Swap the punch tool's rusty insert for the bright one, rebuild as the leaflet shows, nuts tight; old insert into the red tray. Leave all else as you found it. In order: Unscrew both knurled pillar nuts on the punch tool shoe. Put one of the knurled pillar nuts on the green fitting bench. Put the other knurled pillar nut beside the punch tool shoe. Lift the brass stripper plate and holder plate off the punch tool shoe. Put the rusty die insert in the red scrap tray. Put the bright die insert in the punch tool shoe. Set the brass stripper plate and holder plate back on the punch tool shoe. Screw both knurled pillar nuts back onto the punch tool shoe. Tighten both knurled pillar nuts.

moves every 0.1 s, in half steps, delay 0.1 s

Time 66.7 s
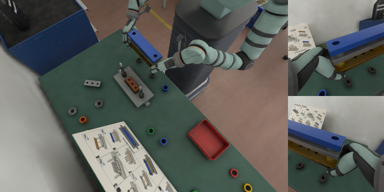C569 R482650382529582451421491439039t512512605i520567605m504561605e511644483 L510650347460582540579509561041t513488605i519432605m505436605e612649352

R500500502 L504502499
R502510502 L504512499
R503522504 L504522501
R503534504502500498500 L504530501500500498500
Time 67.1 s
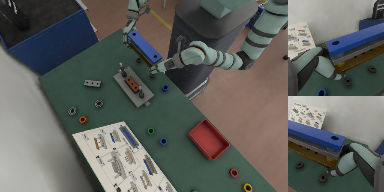C569 R482653382529582451421491439039t512512605i520567605m504561605e513645484 L509653347460582540579509561041t513488605i519432605m505436605e614649353

R503544504 L504544501
R503552504500502498500 L504552501500500498500
R505554503 L504552501
R505550503502500498500 L504548501500500498500
